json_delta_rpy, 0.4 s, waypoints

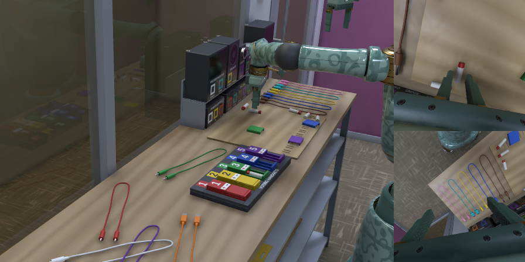R 480 -185 1109, 0 0 -100, 19 98 0, 110. L 605 173 846, 0 0 -100, -36 93 0, 26. Base. Camera -379 1810 1555, 56 -73 -40, -78 -62 4

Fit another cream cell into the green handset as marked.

{"left": {"position": {"x": 0.5, "y": 0.1, "z": -20.3}, "rotation": {"roll": 0.0, "pitch": 0.2, "yaw": -0.3}}}
